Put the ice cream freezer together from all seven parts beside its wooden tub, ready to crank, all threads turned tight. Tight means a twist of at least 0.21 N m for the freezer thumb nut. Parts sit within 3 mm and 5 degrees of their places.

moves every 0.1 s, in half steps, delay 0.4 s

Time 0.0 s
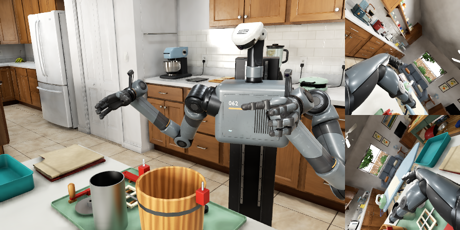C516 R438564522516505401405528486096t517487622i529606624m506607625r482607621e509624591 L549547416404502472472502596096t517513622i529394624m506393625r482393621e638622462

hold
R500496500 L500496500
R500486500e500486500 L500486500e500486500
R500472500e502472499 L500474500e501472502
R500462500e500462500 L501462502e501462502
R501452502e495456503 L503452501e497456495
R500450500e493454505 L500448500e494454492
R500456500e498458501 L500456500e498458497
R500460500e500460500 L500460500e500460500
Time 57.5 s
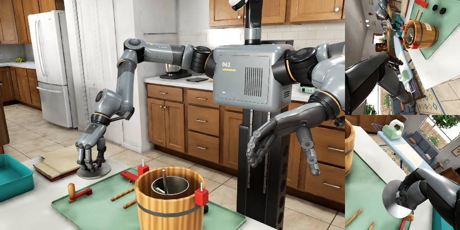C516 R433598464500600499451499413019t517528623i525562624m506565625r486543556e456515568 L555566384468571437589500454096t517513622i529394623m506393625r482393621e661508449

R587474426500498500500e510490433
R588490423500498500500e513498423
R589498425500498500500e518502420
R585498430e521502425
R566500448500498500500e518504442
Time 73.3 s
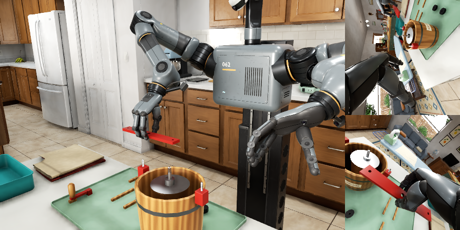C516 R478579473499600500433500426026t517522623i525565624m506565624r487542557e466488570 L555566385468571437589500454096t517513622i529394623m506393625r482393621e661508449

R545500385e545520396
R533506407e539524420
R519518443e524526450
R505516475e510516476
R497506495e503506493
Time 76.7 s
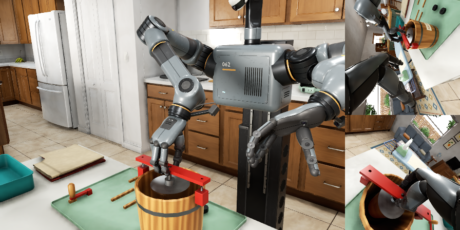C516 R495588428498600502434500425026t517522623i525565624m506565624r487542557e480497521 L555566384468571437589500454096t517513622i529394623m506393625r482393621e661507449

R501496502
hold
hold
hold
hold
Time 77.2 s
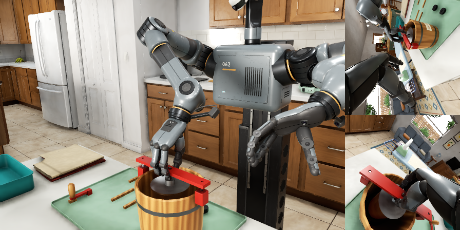C516 R495589427498600501434499425026t517522623i525565624m506565624r487542557e480499520 L555566385468571437589500454096t517513622i529394623m506393625r482393621e661507449

hold
R500496500
R499496498
R501496497501500497500
R504496499
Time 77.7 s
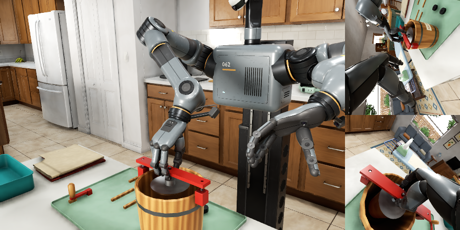C516 R495589428498600502434500425026t517522623i525565624m506565624r487542557e480498520 L555566384468571437589500454096t517513622i529394623m506393625r482393621e661507449

R504496502500500500500
R505496504
R503496505
R502498506
R499498506
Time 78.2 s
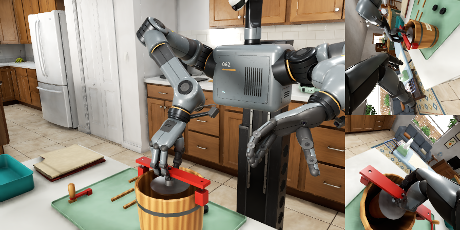C516 R495589427499600502434501425026t517522623i525565624m506565624r487542557e480499520 L555566384468571437589500454096t517513622i529394623m506393625r482393621e661507449

R496498505
hold
R497498499
R498498497
R501496497
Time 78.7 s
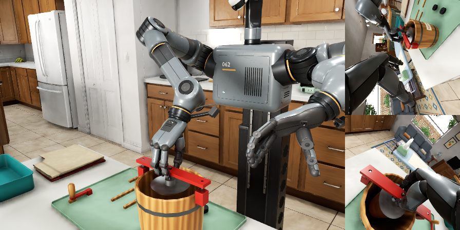C516 R495589428499600502434501425026t517523623i525565624m506565625r487542557e479498521 L555566384468571437589500454096t517513622i529394623m506393625r482393621e661507449

R503496498
R504496499
R506498501
R505498504
R503498505
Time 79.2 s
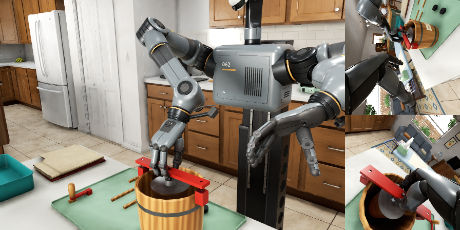C516 R494589427499600502434501425026t517523623i525565624m506565625r487542557e479499520 L555566384468571437589500454096t517513622i529394623m506393625r482393621e661507449

R499500503
R498502501
R499506503
R499506503
R500508500
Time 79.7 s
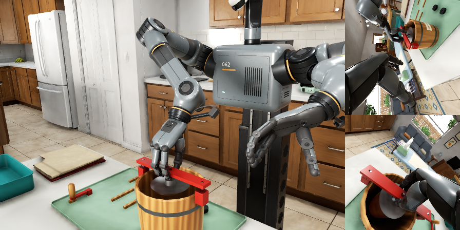C516 R495589428499600502434501425026t517523623i525565624m506565625r487542557e479499520 L555566384468571437589500454096t517513622i529394623m506393625r482393621e661507449

R500508500t503528491i499487496m500486494r500501499
R501508502
R501506502
hold
hold
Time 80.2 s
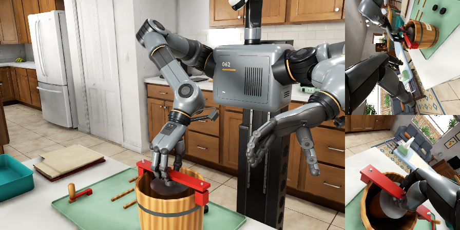C516 R495591428499600502434501425026t517523623i525565624m506565625r487542557e479500520 L555566384468571437589500454096t517513622i529394623m506393625r482393621e661507449

R498500501
hold
R500498500
hold
hold
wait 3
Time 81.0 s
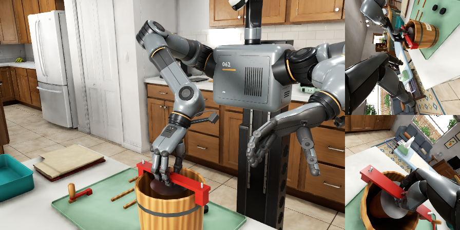C516 R495593428499600502434501425026t517523623i525565624m506565624r486543556e479501519 L555566384468571437589500454096t517513622i529394623m506393625r482393621e661507449

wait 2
R500500500t502522494i499490497m500489495
Rt500507499i500497500m500496499
R499502503t500499500i500501500m500501500
Rt500499500i500501500m500501500
Rt500499500i500502500m500502500
Rt500498500i500502500m500502500
Rt500495500i501506500m500507500r500499502
Rt500492500i501511500m500511500r500499505
Rt500495500i501509500r500499505
Rt500498500r500499505
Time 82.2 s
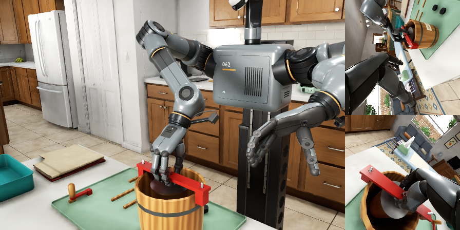C516 R495593428499600502434501425031t517520624i525567625m506567625r486543556e479501519 L555566384468571437589500454096t517513622i529394623m506393625r482393621e661507449

Rr500499505
Rt500501500r500499505
hold
hold
R500494500
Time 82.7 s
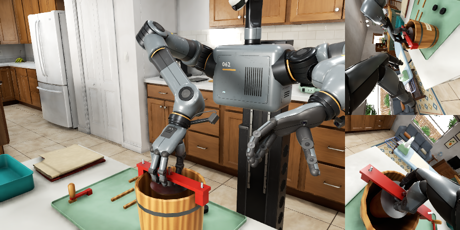C516 R495593428499600502434501425049t517514624i526578625m506579625r487542562e479501519 L555566384468571437589500454096t517513622i529394623m506393625r482393621e661507449

R500470500
R501444502500498500500t500499500i500501500m500501500
R513432515500490500500
R525434534500482500500i500501500e492452542
R548470559500476500500e487462545
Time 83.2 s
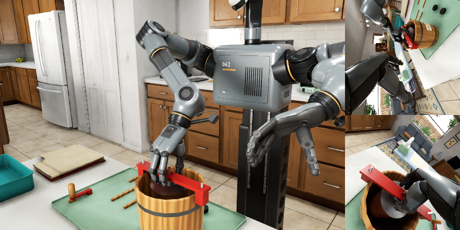C516 R495593428499600502434501425048t517515624i526579625m506579625r487541567e479501520 L555566384468571437589500454096t517513622i529394623m506393625r482393621e661507449

R569506583500472500500e481480542
R578526592499472498500e479494536
R577534591499470498500e480502531
R568556582502466499500
R558580567502464499500
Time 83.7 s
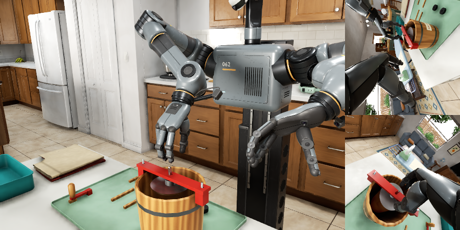C516 R501579435499600501444500417050t517514624i527580625m506580625r487541567e477491529 L555566384468571437589500454096t517513622i529394623m506393625r482393621e661507449

R537604543501466497500
R517618522501468497500e476586480
R506622508499470498500e482590481
R501614502499474498500e487590485
R498590501499480498500e492572491
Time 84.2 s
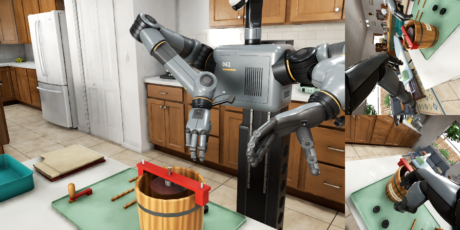C516 R520592458498600500471500404050t517514624i527580625m506580625r487541567e470496534 L555566385468571437589500454096t517513622i529394623m506393625r482393621e661507449

R498560501500486500500e495548496
R498530501
R499510498499498498500
R499500498
R500498500500500500500
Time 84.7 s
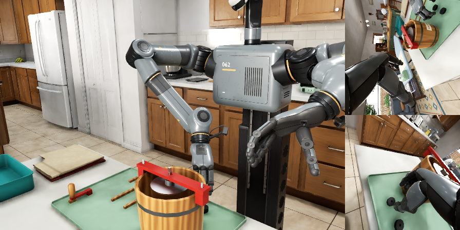C516 R523620461500600500495500400050t517514624i527580625m506580625r487541567e466519530 L555566384468571437589500454096t517513622i529394623m506393625r482393621e661507449

R500498500
R500500500
hold
hold
R499500498
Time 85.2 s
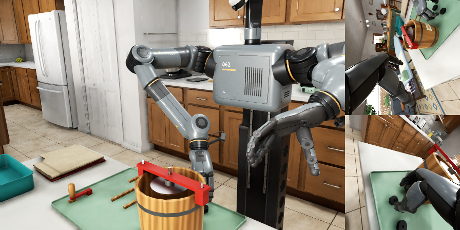C516 R523625461500600500500500400050t517514624i527580625m506580625r487541567e466522530 L555566384468571437589500454096t517513622i529394623m506393625r482393621e661507449

hold
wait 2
R497524502
R493548505
R495552506
R497546502t500503500i500497500m500497500e502536499
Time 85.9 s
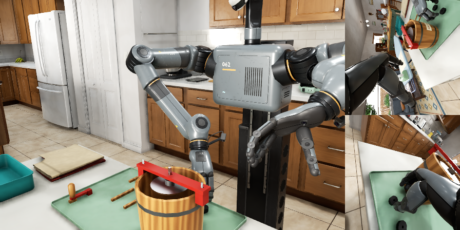C516 R523625461500600500500500400050t517514624i527580625m506580625r487541567e466522530 L555566384468571437589500454096t517513622i529394623m506393625r482393621e661507449

R498540501t500504500i500498500m500498500e505528494
R501532502t500502500i500498500m500498500
R501518502t500504500i500498500m500498500
R500506500t500501500i500499500m500499500
Rt500499500
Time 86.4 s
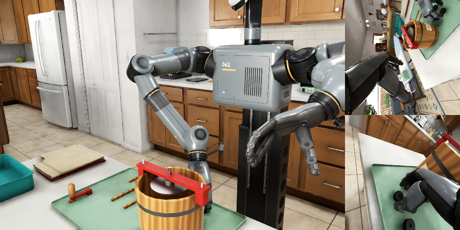C516 R521637462500600500500500400047t517515624i526578625m506578625r487541567e466532530 L555566384468571437589500454096t517513622i529394623m506393625r482393621e661507449

Rt500502500i500497500m500497500
Rt500505500i499495500m500495500
Rt500505500i499495500m500495500
Rt500505500i499494500m500495500
Rt500504500i499494500m500495500
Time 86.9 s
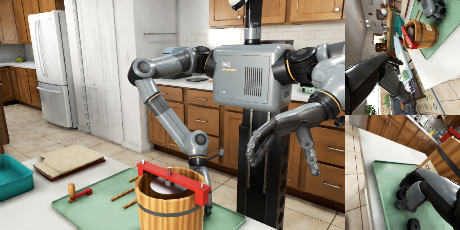C516 R521640462500600500500500400043t517517624i526576625m506576625r487541567e466535529 L555566384468571437589500454096t517513622i529394623m506393625r482393621e661507449

Rt500504500i499494500m500495500
Rt500505500i499494500m500495500
Rt500500499i500499500m500494500
Rt501506499i500497499m500498499
Rt501513497i500494498m500496498r500500497
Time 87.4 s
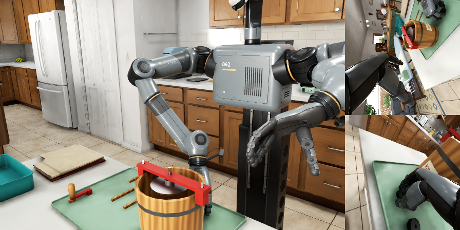C516 R521640462500600500500500400028t517524624i525568625m506568625r487541567e466535529 L555566384468571437589500454096t517513622i529394623m506393625r482393621e661507449

Rt501516496i499493498m500496497
Rt501512497i500494498m500496498r500500497
Rr500500497
Rm500495498r500500497
Rr500500497
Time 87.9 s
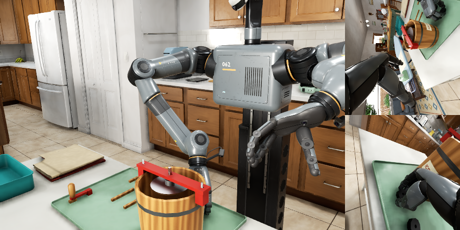C516 R521640462500600500500500400026t517524624i525566625m506566625r487541566e466535529 L555566384468571437589500454096t517513622i529394623m506393625r482393621e661507449

R500494500t502512497i499493498r500500497
R500468500
R500438500t502513497m500494498r500501497
R500408500e494418509
R500386500e499394513
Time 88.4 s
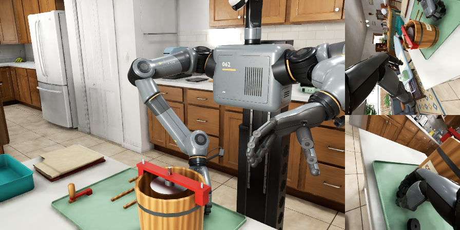C516 R521640462500600500500500400025t516525623i525566625m506566624r487541560e466535529 L555566384468571437589500454096t517513622i529394623m506393625r482393621e661507449

R501376497t501514497i499492498r500501499e507386517
R500378490t501515496m500493498e515388521
R496386466e530396511
R493398440e544404497
R489422413
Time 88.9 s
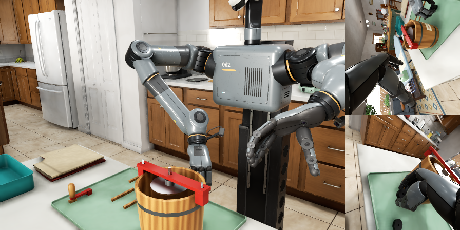C516 R521617461500600500500500400025t517525623i525566625m506566624r487542557e465518532 L555566384468571437589500454096t517513622i529394623m506393625r482393621e661508449

R489444391
R487458383
R487464383e584468435
R485466386e587480436
R486468391e564508444
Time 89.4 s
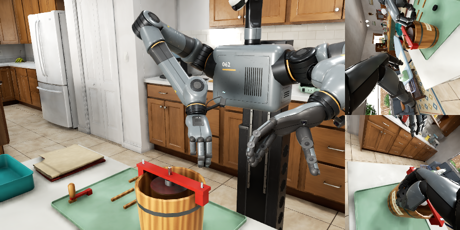C516 R519591446500600500500500400024t516526623i525566625m506566625r486542556e474492532 L555566385468571437589500454096t517513622i529394623m506393625r482393621e661508449

R491482419
R493496451
R491502477
hold
hold
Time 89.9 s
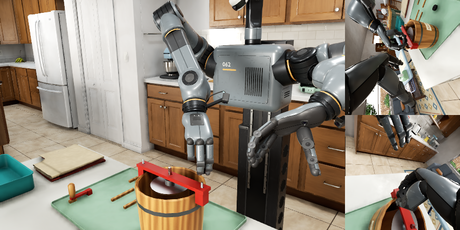C516 R517581415500600500501500400024t516526623i525566625m506566625r486542556e495486516 L555566384468571437589500454096t517513622i529394623m506393625r482393621e661507449

hold
hold
hold
hold
hold
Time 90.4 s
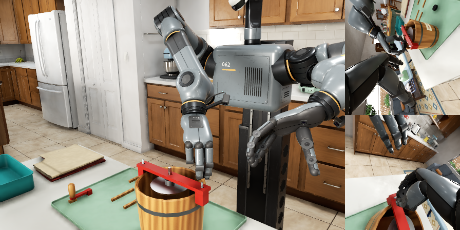C516 R516581410500600500500500400024t516526623i525566625m506566625r486542556e496490512 L555566385468571437589500454096t517513622i529394623m506393625r482393621e661507449

hold
hold
R500502500502500499500
R500504500
R499506503
R499508503502500499500
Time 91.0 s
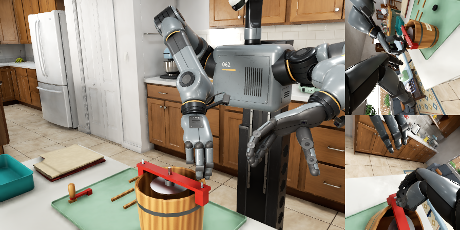C516 R516581410500600500500500400024t516526623i525566625m506566625r486542556e496490512 L555566384468571437589500454096t517513622i529394623m506393625r482393621e661507449

R501508502
R500510500
R500510500
R500508500
R500506500
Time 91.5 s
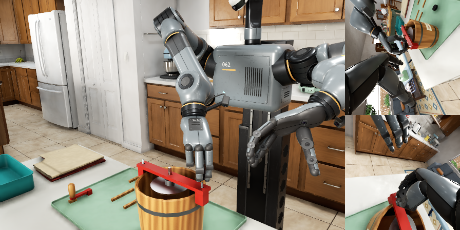C516 R516583411501600501500501400024t516526623i525566625m506566625r486542556e496491512 L555566384468571437589500454096t517513622i529394623m506393625r482393621e661507449

R500504500
R500504500
R501506502t503515497i499491498m500493497
R501508502
R501510502
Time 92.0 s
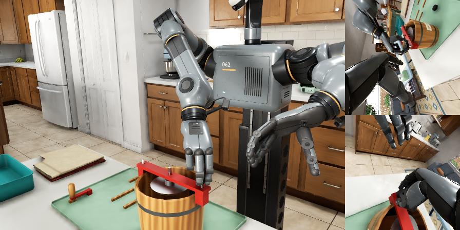C516 R516585410501600501500501400024t516526623i525566625m506566625r486542556e496493511 L555566384468571437589500454096t517513622i529394623m506393625r482393621e661507449

R499510503
R499510503e505502497
R501498502
hold
hold
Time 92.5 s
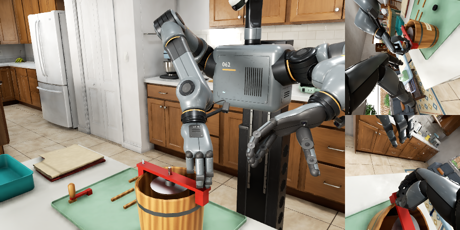C516 R516587410501600501500501400024t517526623i525566625m506566624r486542556e496494510 L555566384468571437589500454096t517513622i529394623m506393625r482393621e661507449

hold
hold
Rt501514496
Rt500513497i499492498
Rt500506499i500496499m500497499
Rt501500500i500501500m500501500
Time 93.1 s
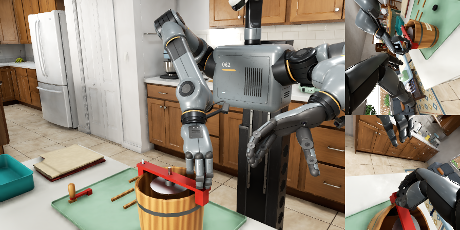C516 R516587410501600501500501400026t517525624i525567625m506567624r486542556e496494510 L555566384468571437589500454096t517513622i529394623m506393625r482393621e661508449

Rt501499500i500501500
Rt500498500i500502500m500502500
Rt500498500i500502500m500502500
Rt500496500i500503500m500504500
Rt500494500i501508500m500507500r500499504
Ri501506500m500505500r500498506
Rr500498507
Rt499499500r500499506
Rr500500504
hold
Rr500500501
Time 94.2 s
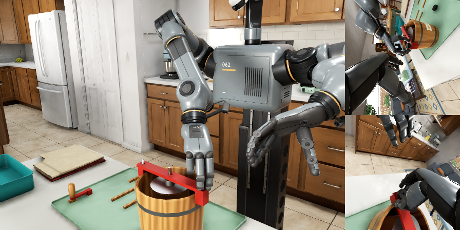C516 R516587410501600501500501400040t517519624i526575625m506575625r487541560e496493510 L555566384468571437589500454096t517513622i529394623m506393625r482393621e661508449

hold
R499480506
R498452511500498500500m500501500
R494446545500494500500t500496500i500504500m500505500
R488456588500488500500
R486464614500484500500m500503500
